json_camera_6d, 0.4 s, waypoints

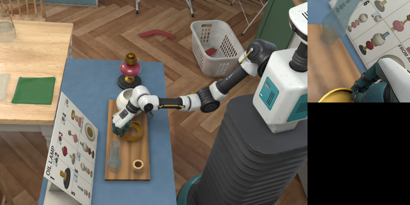R -151 147 1629, -10 68 73, -82 36 -45, 0, tips 16 42 124, 22 52 126, 5 52 125, -13 46 121, -28 49 109. Base. Camera 2121, 9 -68 -73
{"arm": {"position": [-0.151, 0.147, 1.629], "rotation": [0.567, 0.639, -0.519, -0.818, 0.362, -0.447], "gripper": 0.000, "thumb": [0.016, 0.042, 0.124], "index": [0.022, 0.052, 0.126], "middle": [0.005, 0.052, 0.125], "ring": [-0.013, 0.046, 0.121], "little": [-0.028, 0.049, 0.109]}, "base": [0.000, 0.000, 0.000]}

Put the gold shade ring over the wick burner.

{"arm": {"position": [-0.144, 0.074, 1.575], "rotation": [0.390, 0.697, -0.602, -0.918, 0.243, -0.313], "gripper": 0.000, "thumb": [0.020, 0.078, 0.102], "index": [0.019, 0.028, 0.114], "middle": [0.005, 0.041, 0.119], "ring": [-0.012, 0.043, 0.119], "little": [-0.028, 0.050, 0.109]}, "base": [0.000, 0.000, 0.000]}
